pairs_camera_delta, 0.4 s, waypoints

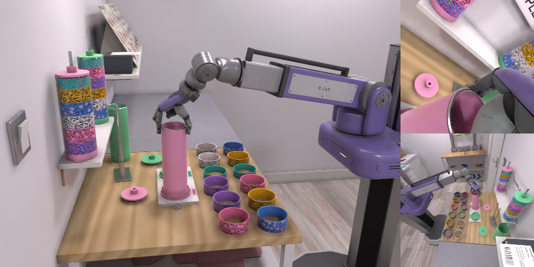R -85 -12 1139, 7 86 51, -98 -5 21, 74, tips 15 1 122, 24 91 122, 6 90 123, -8 28 64, -17 31 56. Base. Camera 611, 0 -94 -34

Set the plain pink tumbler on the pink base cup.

position x=+1 y=+6 z=+2 rotation rx=-0.1 ry=+0.0 rz=+0.0 grip=-15 thumb thumb_x=+0 thumb_y=+16 thumb_z=+0 index index_x=+0 index_y=-7 index_z=+1 middle middle_x=+0 middle_y=-6 middle_z=+0 ring ring_x=+0 ring_y=+0 ring_z=+0 little little_x=+0 little_y=+0 little_z=+1 | base forward=+0 left=+0 turn_left=+0.0
